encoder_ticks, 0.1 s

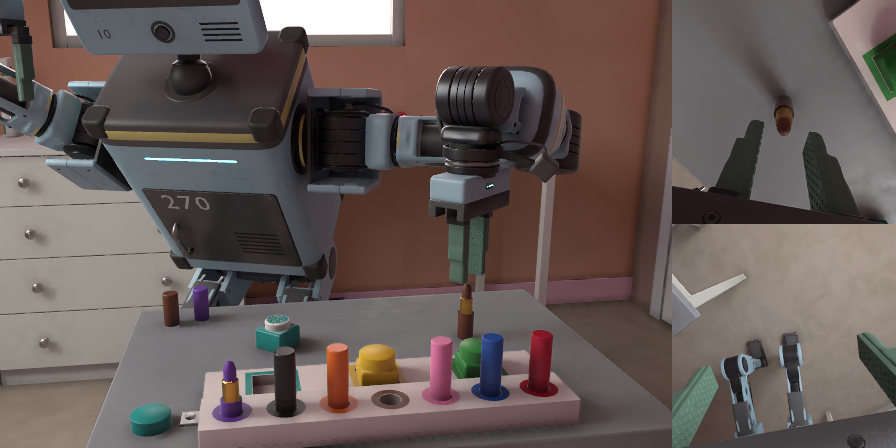R joints 163 35 -79 96 -57 115 -108, 455 -166 302, 0 0 -100, 0 -100 0, 110. L joints 134 86 -77 111 -84 105 -91, 435 482 91, 0 0 -100, 89 -45 0, 32. Torso joints 189. Base. Camera 1221 516 346, -94 -24 -25, -25 97 -1
3903,2442,1152,3142,1401,3353,816,110,3571,3031,1170,3312,1095,3248,1013,32,189,0,0,2048

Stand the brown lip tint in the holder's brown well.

3903,2442,1152,3142,1401,3353,816,110,3555,3037,1163,3318,1087,3226,1011,32,189,0,0,2048
